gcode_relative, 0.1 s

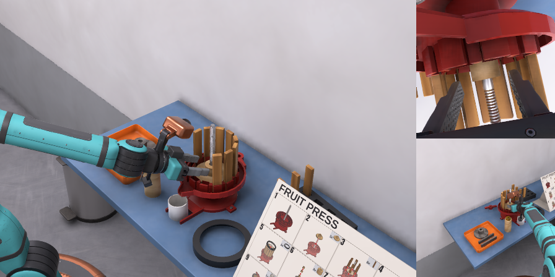R 569 -80 130, 90 7 -42, -8 100 0, 57. Camera 114 -1301 1165, 30 75 -59, 93 -37 0

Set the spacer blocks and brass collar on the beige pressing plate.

G91 G1 X-19.8 Y-0.9 Z5.7 A0.0 B0.4 C3.7 S57.3
